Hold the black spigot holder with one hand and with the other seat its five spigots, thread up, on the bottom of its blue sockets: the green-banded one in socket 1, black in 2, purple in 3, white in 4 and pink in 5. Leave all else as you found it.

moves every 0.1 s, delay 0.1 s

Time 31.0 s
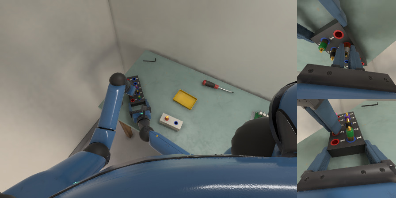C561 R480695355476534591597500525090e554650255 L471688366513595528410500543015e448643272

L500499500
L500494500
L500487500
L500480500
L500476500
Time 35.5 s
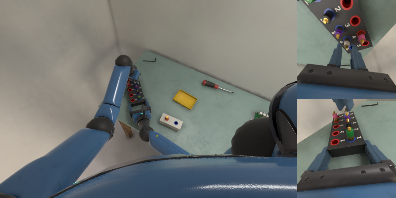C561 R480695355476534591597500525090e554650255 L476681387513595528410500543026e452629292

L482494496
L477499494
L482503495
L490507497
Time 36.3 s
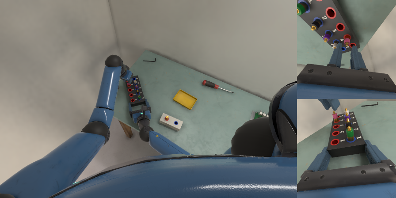C561 R480695355476534591597500525090e554650255 L466680385513595528410500543026e448632289

L500502500
L500509500
L500516500
L500518500
L500515500500500500487
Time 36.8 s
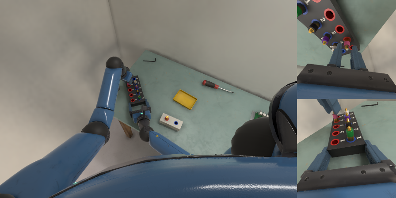C561 R480695355476534591597500525090e554650255 L466684385513595528410500543026e448633289

L500509500
L500503500
hold
L500500500500500500492
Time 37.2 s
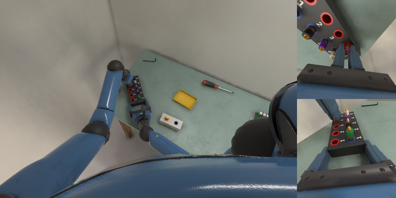C561 R480695355476534591597500525090e554650255 L466688385513595528410500543015e448633289

hold
hold
L500494500
L500487500
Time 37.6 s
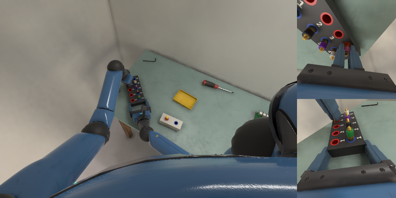C561 R480695355476534591597500525090e554650255 L466688385513595528410500543015e448633289

L500480500
L501477501
L506480508
L511486518
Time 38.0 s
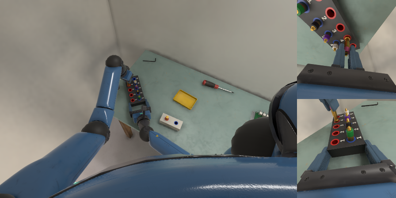C561 R480695355476534591597500525090e554650255 L466680385513595528410500543015e448632290

L515493523
L516499524
L512504517
L506507509
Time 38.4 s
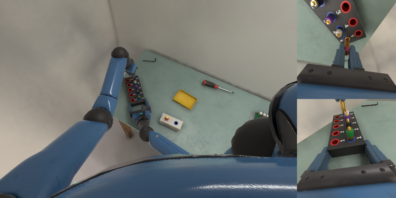C561 R480695355476534591597500525090e554650254 L473678395513595528410500543015e451624299

L502505504
L500502501
hold
hold
L500500500
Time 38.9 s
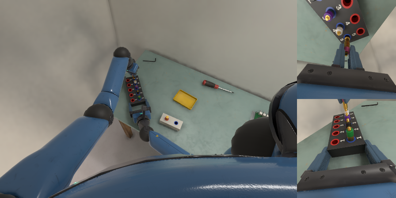C561 R480695355476534591597500525090e554650255 L474680397513595528410500543015e452621301

L500502499
L500504499
L500506500
L500508500
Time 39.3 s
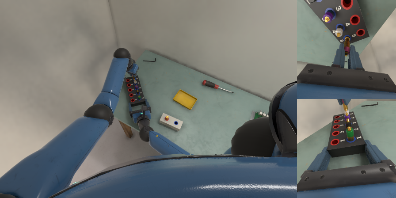C561 R480695355476534591597500525090e554650255 L474681397513595528410500543015e452621301

L500511500
L500512499
L500511499
L500509500
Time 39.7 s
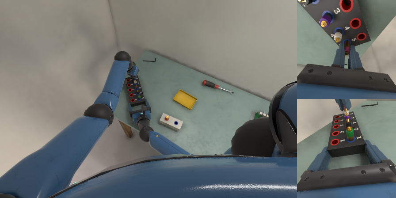C561 R480695355476534591597500525090e554650254 L474686397514595528410500543015e452620302

L500506500
L500502500
hold
hold
L500501500500500500511
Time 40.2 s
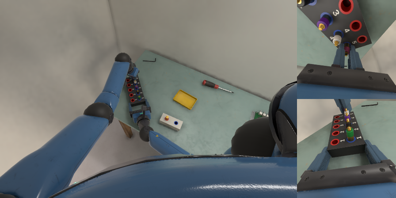C561 R480695355476534591597500525090e554650255 L474688397513595528410500543015e452620302

hold
hold
hold
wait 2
R500500501500500500510 L500496500
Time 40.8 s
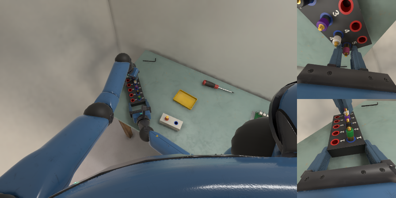C561 R480695355476534591597500525090e554650254 L474689397513595528410500543026e452620302

L500491499
L500485499
L500478500
R500500500 L498473501
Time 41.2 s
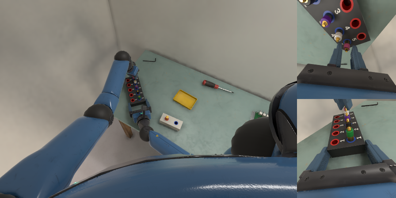C561 R480695355476534591597500525094e554650255 L474683396513595528410500543026e452621301

L494472500
R500496497 L488471500500500500540
R501491494 L481471500500500500540
R503486489 L477474500500500500540
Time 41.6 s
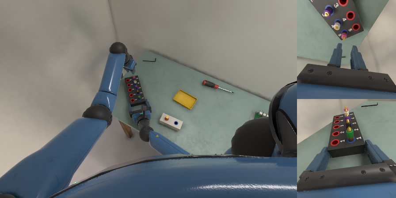C561 R480694355476534591597500525094e554650254 L470671397513595529410500543026e451621301

R505481483 L477478500500500500540
R506480477 L480483500500500500540
R507481473 L485488500500500500540
R507482472 L491493499499500501534
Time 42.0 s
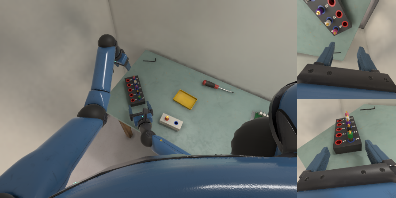C561 R483686346476534591597500525094e561649251 L460662397514595529410500543065e447621301

R507482471
R506485475 L499500500500500500500
R505491483
R503495491
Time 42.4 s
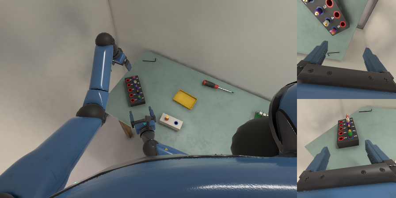C561 R486679334476534591597500526094e571646250 L458661397513595528410500543094e445621302

hold
R500500499
hold
hold
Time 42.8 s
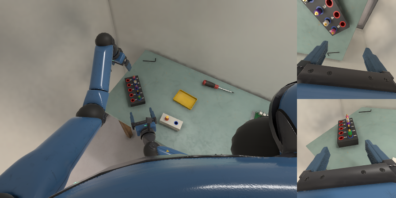C561 R486678333476534591597500525094e574646250 L459661397513595528410500543094e445621302

hold
hold
hold
hold
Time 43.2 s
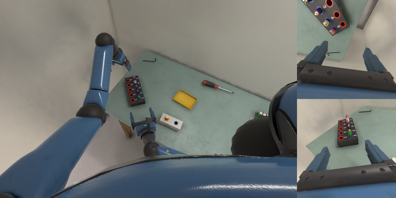C561 R486678333476534591597500525094e574646250 L458661397513595528410500543094e445621302

hold
hold
hold
hold
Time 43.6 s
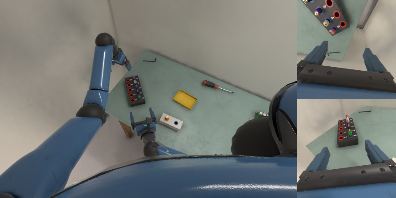C561 R486678333476534591597500525094e574646250 L459661397513595528410500543094e445621302

done
